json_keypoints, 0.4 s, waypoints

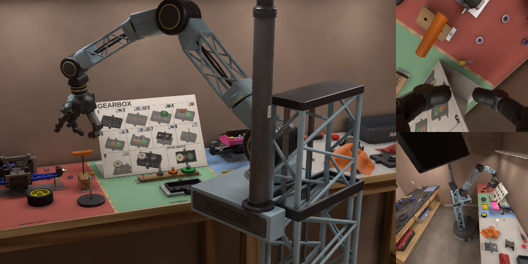R 824 149 1046, 4 -14 -99, 99 17 1, 29, tips 0 -27 158, 30 125 156, 0 25 160, -30 123 158. Base. Camera -1013 1380 1720, 68 -67 -29, -70 -71 0
{"arm": {"points": [819.5, 165.7, 1164.7, 799.7, 145.3, 1045.5, 848.1, 153.7, 1046.2], "thumb": [0.0, -27.3, 158.1], "index": [30.3, 124.9, 156.4], "middle": [0.0, 25.2, 160.1], "ring": [-30.3, 123.3, 158.3]}, "base": [0.0, 0.0, 0.000]}

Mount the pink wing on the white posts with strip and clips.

{"arm": {"points": [825.9, 161.6, 1132.7, 806.7, 140.2, 1013.6, 855.1, 148.6, 1014.5], "thumb": [0.0, -27.2, 157.4], "index": [30.3, 124.9, 156.5], "middle": [0.0, 25.3, 160.0], "ring": [-30.3, 124.8, 156.8]}, "base": [0.1, 0.0, 0.000]}
